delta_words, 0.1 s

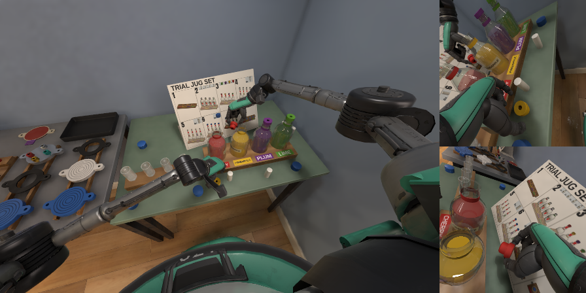R 76 469 518, -5 98 -17, -96 0 28, 13, tips 16 28 124, 16 67 125, 7 45 63, -10 42 56, -22 42 51. L -7 532 269, 0 100 1, -60 0 -80, 43, tips 15 -7 125, 15 -86 125, 7 -44 74, -10 -40 66, -21 -39 59. Base. Head -14 48. Camera 571, 1 78 63, 100 -1 0

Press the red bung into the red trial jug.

R left 1 tipaway 0 close 13t504531488i504468486m500500500r500500500l501500500 L right 0 open 1t501500500i500499500m500500500r500500500l500500499 B500500500 E500500
